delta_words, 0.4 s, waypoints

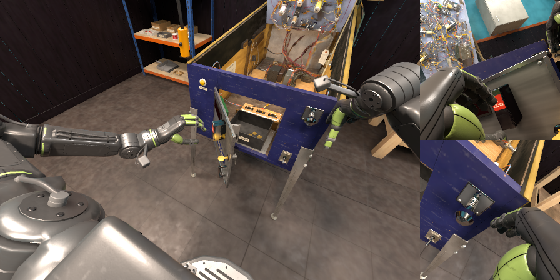R 352 344 366, 0 100 0, 50 0 87, 96, tips 15 -12 123, 21 106 124, 4 106 125, -13 107 122, -28 104 102. L -38 414 426, 80 56 23, -45 81 -38, 36, tips 15 -21 124, 21 -72 126, 4 -72 125, -12 -73 122, -28 -75 110. Camera 1128, 0 72 70, 100 0 0

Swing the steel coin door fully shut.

R right 0 L right 11 down 61 near 34 tipaway 15 cw 8 tipright 22 open 1t499500500i500500500m500500500r500500500l500500500
